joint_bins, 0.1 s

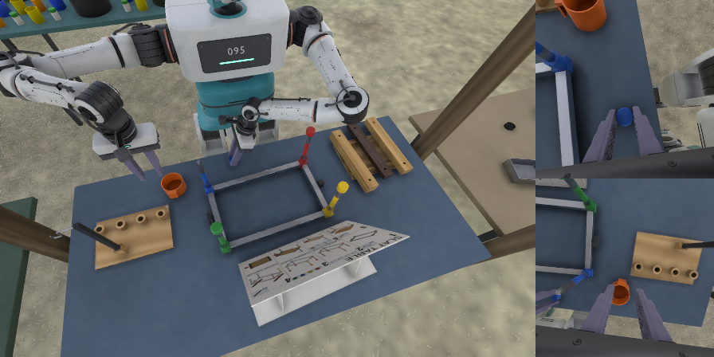R joints 109 68 -94 120 104 -99 50, 373 -300 248, 0 0 -100, 4 -100 0, 38. L joints 80 12 -113 127 54 -60 37, 226 -63 30, 2 -35 -94, -100 -4 0, 29. Torso joints 387. Base. Camera 806 -91 854, -48 15 -86, 25 97 3

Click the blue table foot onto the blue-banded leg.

128 128 128 128 128 128 128 76 136 127 137 128 143 125 123 0 128 128 128 128
